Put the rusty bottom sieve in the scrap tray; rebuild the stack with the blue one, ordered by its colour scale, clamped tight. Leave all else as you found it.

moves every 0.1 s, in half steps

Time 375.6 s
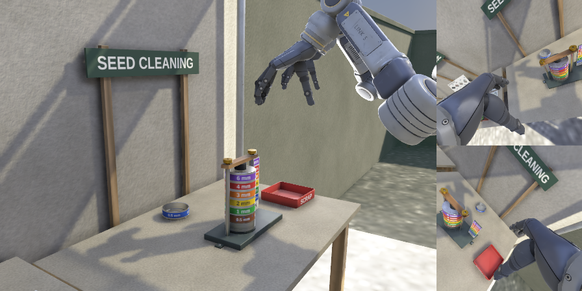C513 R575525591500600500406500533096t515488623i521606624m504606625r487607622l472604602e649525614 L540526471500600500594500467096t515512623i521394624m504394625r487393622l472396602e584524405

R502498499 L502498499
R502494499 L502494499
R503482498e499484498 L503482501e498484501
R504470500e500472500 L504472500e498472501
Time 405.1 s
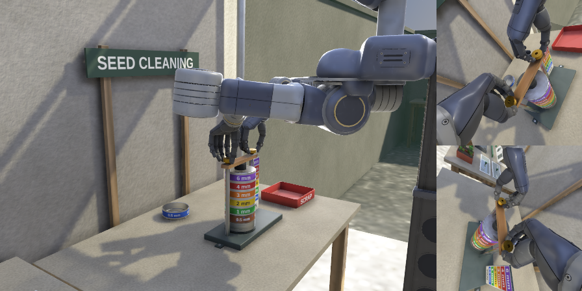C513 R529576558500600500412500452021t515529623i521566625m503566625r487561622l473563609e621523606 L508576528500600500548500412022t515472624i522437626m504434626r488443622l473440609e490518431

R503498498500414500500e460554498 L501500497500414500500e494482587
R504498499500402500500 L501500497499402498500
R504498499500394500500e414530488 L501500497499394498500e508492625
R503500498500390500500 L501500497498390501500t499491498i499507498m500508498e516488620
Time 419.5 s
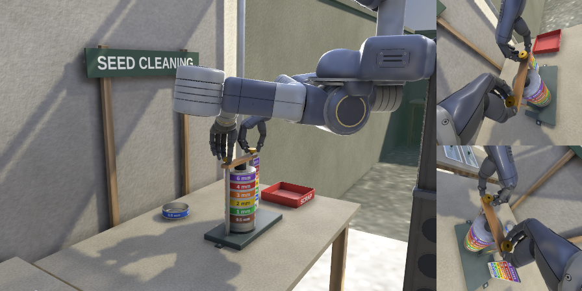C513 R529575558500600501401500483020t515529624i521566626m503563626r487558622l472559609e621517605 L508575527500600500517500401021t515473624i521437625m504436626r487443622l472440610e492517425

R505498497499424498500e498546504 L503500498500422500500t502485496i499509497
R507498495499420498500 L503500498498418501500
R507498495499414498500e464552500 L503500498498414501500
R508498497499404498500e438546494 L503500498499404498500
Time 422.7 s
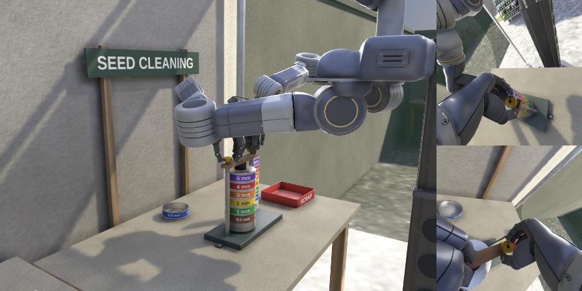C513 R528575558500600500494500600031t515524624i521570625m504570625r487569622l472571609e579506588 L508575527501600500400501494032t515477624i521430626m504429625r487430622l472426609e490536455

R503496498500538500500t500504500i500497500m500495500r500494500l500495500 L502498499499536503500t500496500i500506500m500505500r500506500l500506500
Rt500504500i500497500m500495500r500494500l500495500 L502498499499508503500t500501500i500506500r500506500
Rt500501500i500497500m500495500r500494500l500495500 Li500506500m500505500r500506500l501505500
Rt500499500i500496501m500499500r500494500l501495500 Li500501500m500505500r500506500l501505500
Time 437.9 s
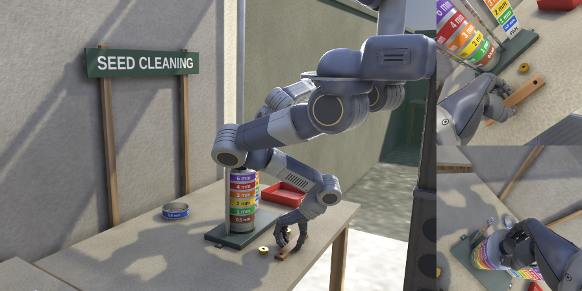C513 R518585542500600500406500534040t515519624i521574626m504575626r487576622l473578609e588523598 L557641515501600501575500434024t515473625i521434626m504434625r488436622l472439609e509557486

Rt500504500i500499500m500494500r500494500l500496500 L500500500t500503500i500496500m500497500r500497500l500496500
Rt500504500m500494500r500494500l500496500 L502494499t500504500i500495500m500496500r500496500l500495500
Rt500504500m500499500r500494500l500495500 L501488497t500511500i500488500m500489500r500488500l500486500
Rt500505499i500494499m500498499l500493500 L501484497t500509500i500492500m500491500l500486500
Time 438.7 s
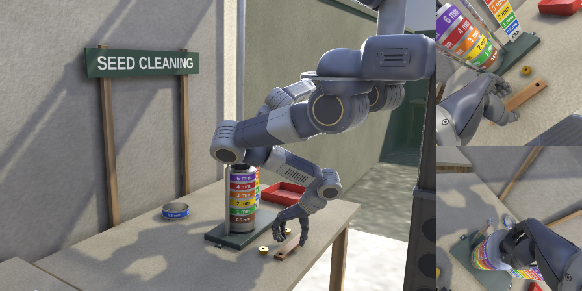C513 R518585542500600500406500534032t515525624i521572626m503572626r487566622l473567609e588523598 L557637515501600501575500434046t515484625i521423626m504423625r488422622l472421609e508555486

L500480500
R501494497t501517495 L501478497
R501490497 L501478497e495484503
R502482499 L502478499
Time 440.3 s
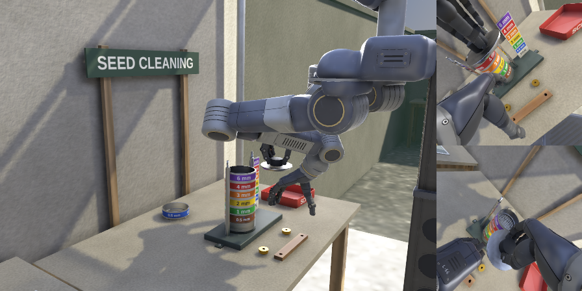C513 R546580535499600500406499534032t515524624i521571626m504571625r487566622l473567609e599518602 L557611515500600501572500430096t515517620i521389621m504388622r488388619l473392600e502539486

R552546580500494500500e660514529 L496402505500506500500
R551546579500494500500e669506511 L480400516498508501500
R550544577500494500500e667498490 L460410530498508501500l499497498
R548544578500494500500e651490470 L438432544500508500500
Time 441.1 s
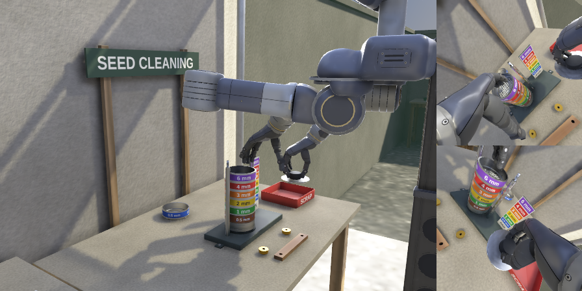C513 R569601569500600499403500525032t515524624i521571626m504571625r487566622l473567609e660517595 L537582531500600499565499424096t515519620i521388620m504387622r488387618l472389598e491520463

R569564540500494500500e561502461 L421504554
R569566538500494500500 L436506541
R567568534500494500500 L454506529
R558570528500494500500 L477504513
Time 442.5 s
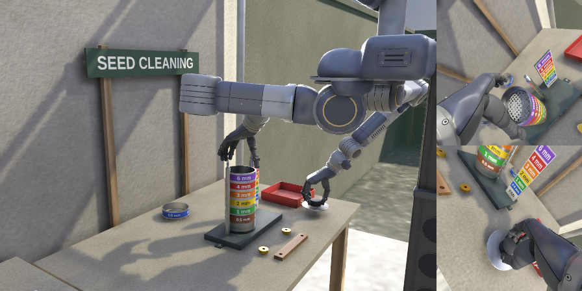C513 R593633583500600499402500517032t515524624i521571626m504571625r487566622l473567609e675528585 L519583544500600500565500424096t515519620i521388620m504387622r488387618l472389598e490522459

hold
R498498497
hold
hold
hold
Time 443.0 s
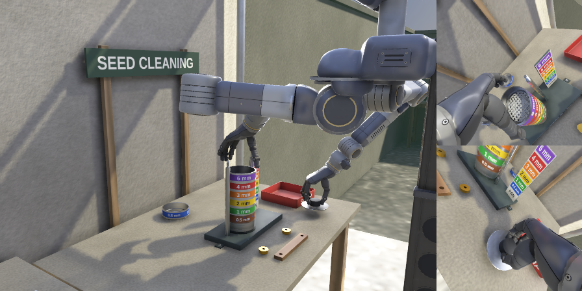C513 R592633583500600499402500517032t515524624i521571626m504571625r487566622l473567609e675528585 L519583544500600500565500424096t515519620i521388620m504387622r488387618l472389598e490522459

R502514499t504535486i499478494m500488496 L502526496
R502530499501500497500t505538485i499477493 L502550496500502500500t500495503i500503502m500504503r500506503l500504503e498526501
R501532497t505539483i499474492m501485495r500497500l500498500 L501548497t500494503m500505503l500505504e498524501
R501522497500500500500t503530489i499480494m501488496r500498500 L499530496t500494503i500504503m500505503r500506503e499516503
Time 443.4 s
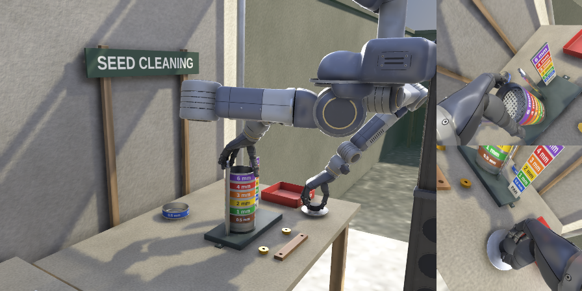C513 R592637583501600500402501517031t515525624i521572626m503571625r487566622l473567609e674533586 L519590543500600500564500423096t515517621i521389621m504389623r488389620l472391599e490526460

Rt501510498i500493499m500496499r500499500l500499500 L501514497t500493502i500504502m500506501r500506501l500505503e502508503
Rt500499500i500501500m500501500r500503500l500502500 Li500506503m500506501r500505500l501505503e499506503
Rt500498500i500502500m500502500r500505500l500504500 Lt500499500i500502500r500505500
R499496498t500497500i500503500m500504500r500505500l500505500 Lt500502499i500501500m500506500r500505500l500501501
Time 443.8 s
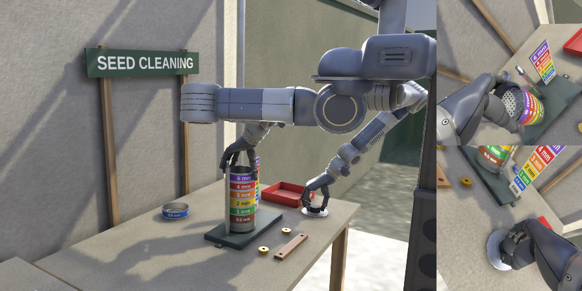C513 R593639583501600499402501517035t515522624i521574626m503573626r487566622l472567609e674534585 L519593543500600500564500423096t515512623i521392623m504396625r488398621l472398603e490527460

R499492498t500497500i500504500m500504500r500505500l500506500 Lr500505500l500502501
R499484498t500488500i500510500m500510500r500514500l501514500 Lt500492502i500503501m500501500r500501500
R499462498t500490500i500508500m501507500r500514500 Lt500474505i499512504m500504501
R496440498i500505500l500509500 Lt501458503i499520504m500509501r500498500
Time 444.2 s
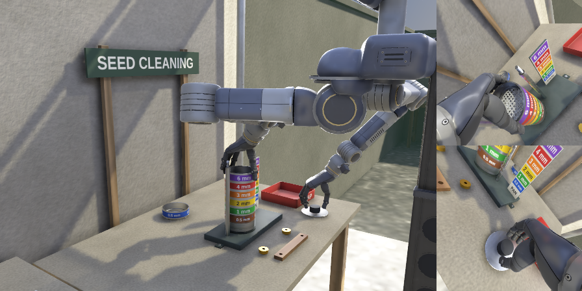C513 R592636584501600499402501517050t515515624i521580626m503580626r487577622l473578610e674530586 L519593544500600500564500423096t515512623i521394624m504398625r488401622l473401605e490527460

R487418502500502500500t500498500l499504500 Lt501457501i499522504m500513501r500501500
R477410506 Lt501457501i499527505m501520500r500509501l499500500
R482440502i500499499 Lt501457501i499527505l500502501
R493478500
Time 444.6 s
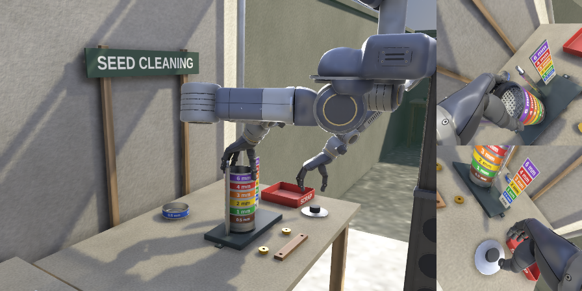C513 R589619585501600499402501518056t515511624i521583626m504582626r487583622l472585610e670514588 L519592543500600500564499423096t516508624i522395624m504397625r487401622l472403606e490527460

R497492499500502500500t500497500i500503500m500503500r500503500l500503500e507502495 Lt500454501
R481464496500504500500t500489500i500512500m500512499r500511500l501507499e493482500 L502502496
R458432492501504502500t500481500i500519501m500520500r500517499l501513496e470450509
R441426470501506502500t500477496i500524496m500525497r500524497l500518491e467468515 L499500496
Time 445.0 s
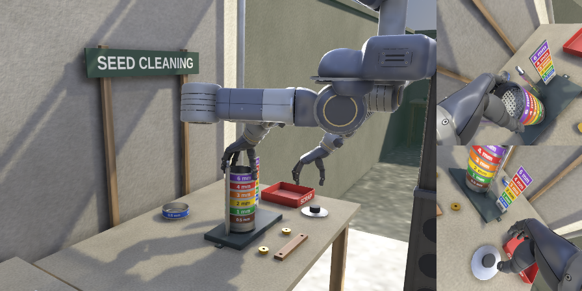C513 R584611584501600500402501520078t515501625i521594626m504594626r487594622l473592608e667508588 L520592543500600500564500423096t515509624i522396624m504398626r487401622l473404606e490527460

R435442440500506500500t500481494i500518494m500519496r500519496l500515492e474518522 L499496496
R437458422500506500500i500509495r500512497e470558535 L501486497
R441468414500506500500i500506496l500506496e449582547 L503474498
R444470410501508502500i500505497e419588555 L502464499
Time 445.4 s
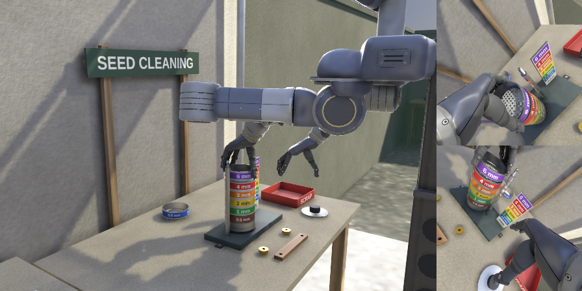C513 R572602572501600499403501524096t515483619i521608623m504612622r487612618l472607600e660518595 L519591543500600500564500423096t515509624i522396624m504398626r487401622l473404606e490526459

R443472408501508502500t500499500i500504497e382584558 L502456499
R441472410501506502500i500504497e348576547 L499446498
R441474410502506499500i500504497e323564531 L498436497e503460491
R443474408502506499500e306552506 L492422488
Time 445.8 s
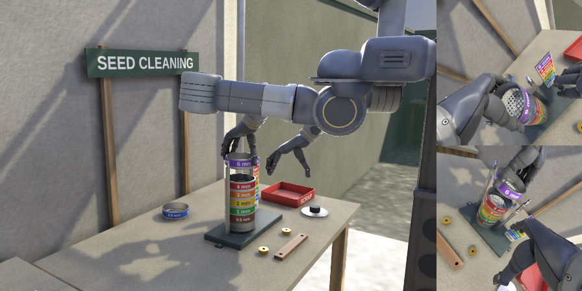C513 R557595550500600499405500530096t515481619i521608623m504612622r487613618l472610598e629534606 L519579543500600500564500423096t515509624i522396624m504398626r487401622l473404606e491519458

R443474408502506499500e308542481 L483416475
R439474413500506500500e328526460 L463442450
R432474421e354510449 L440478427
R419482456 L428498416t499453501i498525504r502507501
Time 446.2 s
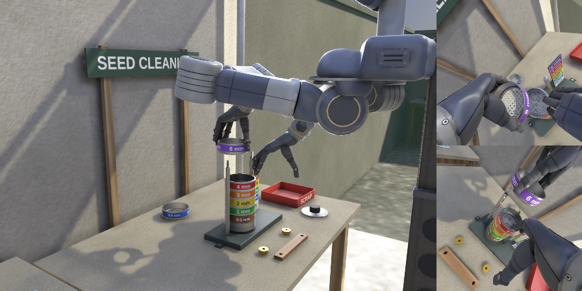C513 R543590532500600499406500534096t515481619i521608623m504613622r487613618l472610598e592540598 L511567534500600500564500423096t515509624i522396624m504398626r487401622l473404606e490513444

R408492500503500501500 L425504415
R410500535e497492499 L423514426e517526389
R420504550e513492508 L423530436e524528407
R439506549e516496509 L427552450e522540429
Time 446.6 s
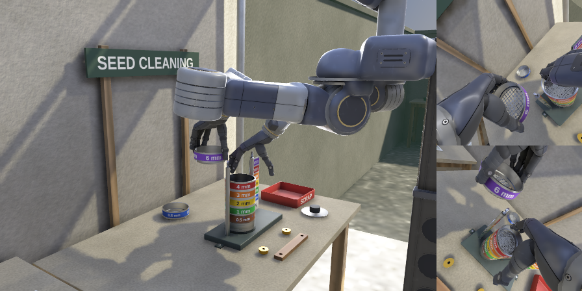C513 R524589536501600500406501535096t515481619i521608623m504612622r487613618l472610598e587539596 L494571517500600500564500423096t515509624i522396625m504398626r487401622l473404606e493519420

R457504536e512500507 L438572462e517550454
R477500520e505496504 L458590478e505556475
Re504500502 L480604489e502560492
R503500501 L496608498e502568503
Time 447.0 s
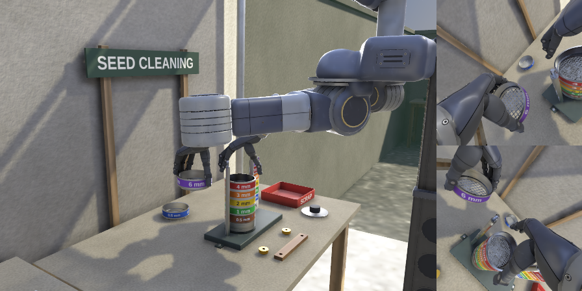C513 R518590541500600500406500534096t515481619i521608623m504613622r487613618l472610598e588538597 L484590512501600500564499423096t515509624i522396625m504398626r487401622l473404606e496531413

L503608501e505570507
R503500501 L506608501e507568510
L503608501e511570509
L502604499e514566510
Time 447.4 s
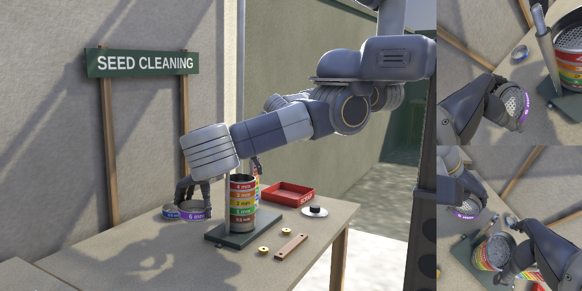C513 R518590541500600500406500534096t515481619i521609623m504613622r487613618l472610598e588539597 L484614512500600500564500423096t515509624i522396625m504398626r487401622l473404606e497546414

L503596498e517562510
L504576499e514548510
L503556501e511536509
L503528501e506520505
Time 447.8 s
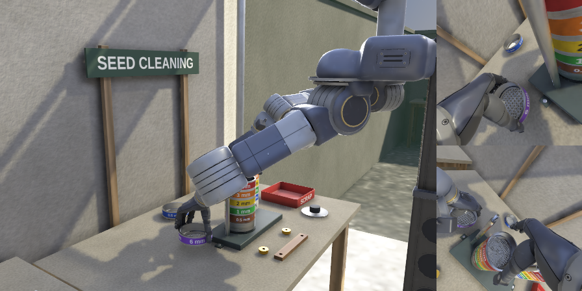C513 R518590541500600500406500534096t515481619i521609623m504613622r487613618l472610598e588539597 L484632512500600500564499423096t515509624i522396625m504398626r487401622l473404606e501557416

L503508501e502508503
L502498499e500500500
Le498498501
Lt500454501i498524504
hold
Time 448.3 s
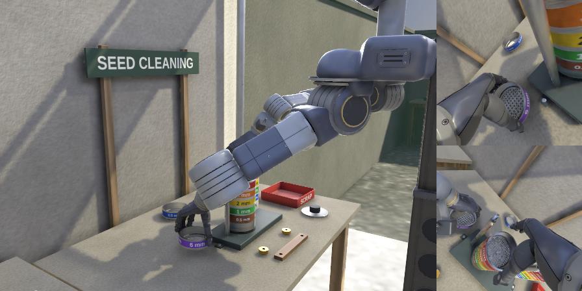C513 R518590541500600500406500534096t515481619i521609623m504613622r487613618l472610598e588539597 L484633512500600500564500423096t515509624i522396625m504398626r487401622l473404606e501558416

hold
R504500499
hold
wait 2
R503526501 L503514501
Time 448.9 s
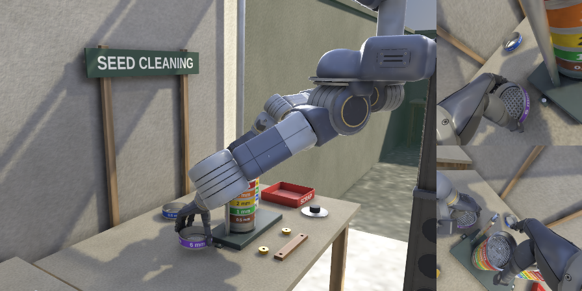C513 R518590541500600500406500534096t515481619i521609623m504613622r487613618l472610598e589539597 L484633512500600500564500423096t515509624i521396625m504398626r487401622l473404606e501558416

R502552503t500504502i500495502m500496502r500495503l500496503 L501530502498500501500
R502548503t500504503i500493503m500496503r500494503l500495504e506522498 L503532501
R503530501t500504503m500496503r500494503 L502522499t500466503i498518504m501514500r501506501
R504516499t500505502i501500500m500496502r500494501l500495503 L502508499t500489503i499506502m500505501r500502500
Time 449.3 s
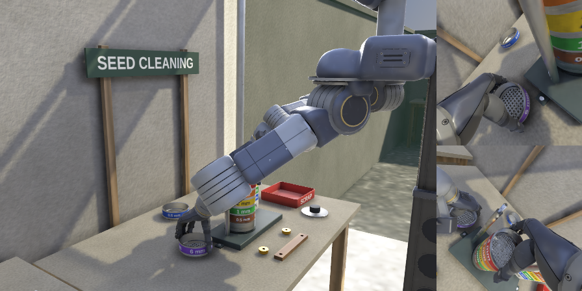C513 R518599542500600501406500534096t515484622i521605624m504609624r487608621l472606601e590543597 L484639512500600499564499423096t515509624i521396624m504398626r487401622l473404606e502561417

Rt500502501i500501500m500494501r500495500l500496503 Lt500501500i500500501m500499500r500499500l500499500
R504502499m500494500r500495500l500496502 Lt500501500i500499500m500498500r500498500l500498499
Rm500495500r500495500l500496502 Lt500499500i500499500m500497500r500496500l500497498
Rm500495500r500495500l500501500 L502492499t501500500i500499500m500495499r500495500l500496498
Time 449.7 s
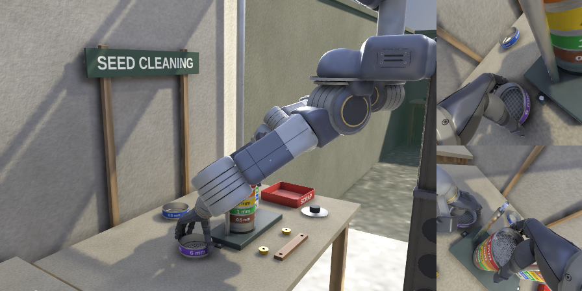C513 R518599542500600500406500534096t515484622i521609623m504603625r487602622l472600604e590544596 L484639512500600499564499423096t515515622i522392623m504396626r487400622l473402606e502561417

Rm500494500r500495500 L502486499t500506496i500494496m500491496r500488496l500490494
Rt501505502i500497501m500499500r500499500l500499500 L502480499t500507495m500493496l500490494
Rt501512504i500494502m500499500l500498501 L503476501t500504497i499496497l500492495e490482500
L503470501l499496497e488478501
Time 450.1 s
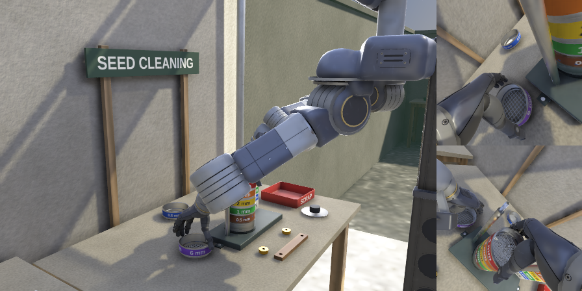C513 R518599542500600500406500534096t515483621i522608623m504601625r487598622l473597606e590544596 L484635512500600499564500423096t515520618i521387620m504388622r487388618l472391599e501559417

Rt500512504m500498501 L503468501t499499501i500501501e490480500
L504464502e492480498
L504462502t501500500l499497498e492480498
R503500501 L506460501t501500500l500497498e492478498
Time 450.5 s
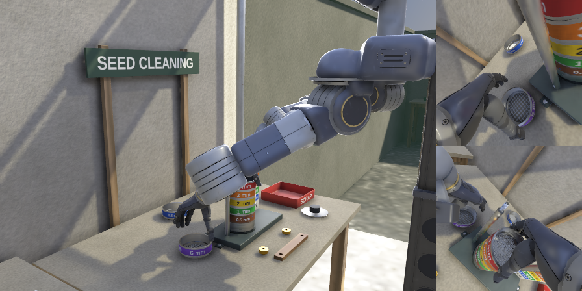C513 R518599542500600500406500534096t515484622i522608623m504601626r487598622l473597606e590544596 L484628512500600499564500423096t515519619i521388621m504387622r487387618l472392600e500555416

R503496501 L508458502e490476500
R503486501 L508454504e491478501
R503474498 L511452505e491476501
R503464498 L513450505e489472502
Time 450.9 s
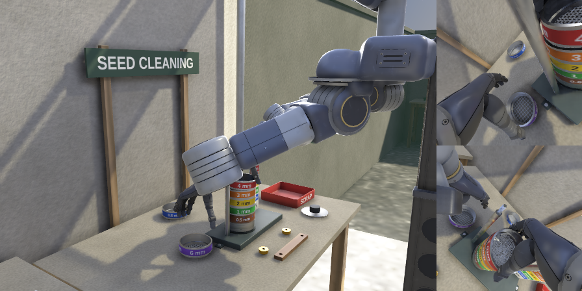C513 R518597542500600500406500534096t515486622i522605624m504601626r487598622l473597606e589542597 L485618513500600499564500423096t515519620i521388621m504387622r487387618l472389598e498550415

R499462503t500511503i499497501m500496500 L515448504e489472505
R483468514t500512503i499497501m500495500r500499500l499500500 L516442506e489470505
R463478528t500508502i500497501r500497500l500499501 L518436509e488468508
R439488542t500507501i500495501m500496499r500496500l500498501 L520426511e487460509
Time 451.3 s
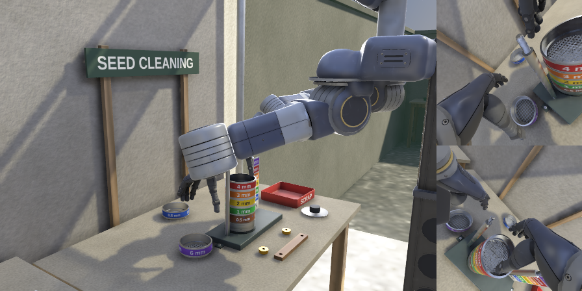C513 R514590545500600500406500534084t515499626i521600626m504596626r487597622l472596607e589538597 L489606514500600499564500423096t515519620i521388621m504387622r487387618l472389598e496543416

R438494544t500499498i500499499m500496499r500495500l500496502 L518432509e488462511
R466496525t500496498i500500499m500495500r500495500l500497501 L512462504e493478505
R492498506t500497498i500500498m500495500r500495500l500496501
Rt500502499i500497499m500495500r500495500l500495501
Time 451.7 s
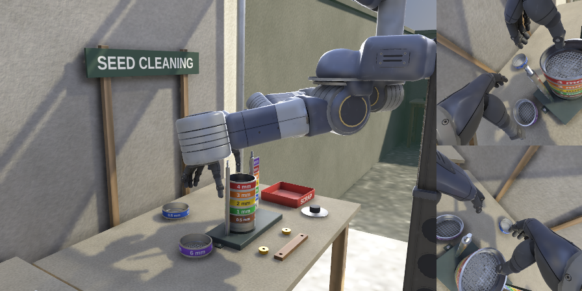C513 R505590551500600500406500534081t515498625i521598626m504591625r487591622l473592608e587537596 L491597515500600499564499423096t515519619i521388621m504387622r487387618l472389598e494538417

R503498498t500505500i500496500m500495500r500495500l500492501 L502498499
R503498501t500506500i500494500m500495500r500495500l500492501
Rt500506500i500494500m500495500r500495500l500494500
Rt500505500i500495500m500495500r500495500l500495500 L503500501
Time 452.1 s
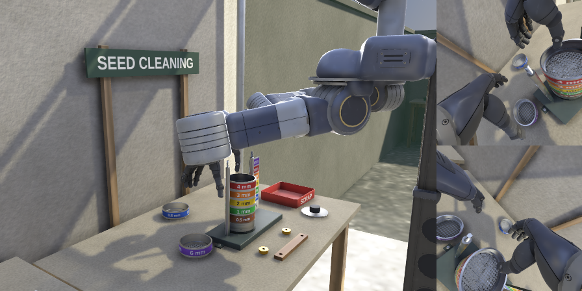C513 R505589551500600500406500534067t515505624i521590625m504584625r487584622l473582609e587538596 L491597515500600499564499423096t515519620i521388621m504387622r487387618l472389598e494538418

Rt500505500i500494500m500495500r500495500l500495500
Rt500505500i500494500m500495500r500495500l500495500
Rt500505500i500494500m500495500r500495500l500495500
Rt500505500i500494500m500495500r500495500l500495500
